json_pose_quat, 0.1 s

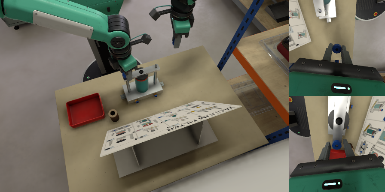R 493 47 173, 0 0 -100, 97 26 0, 38. L 452 268 221, 1 0 -100, -96 27 -1, 26. Base. Camera 888 -3 745, -44 13 -89, 34 94 -3
{"right": {"position": [0.493, 0.047, 0.173], "rotation": [0.001, 0.609, 0.794, 0.001], "gripper": 0.038}, "left": {"position": [0.452, 0.268, 0.221], "rotation": [0.001, -0.606, 0.796, -0.003], "gripper": 0.026}, "base": [0.000, 0.000, 0.000]}

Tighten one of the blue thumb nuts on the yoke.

{"right": {"position": [0.493, 0.046, 0.174], "rotation": [0.001, 0.611, 0.791, 0.001], "gripper": 0.045}, "left": {"gripper": 0.001}}
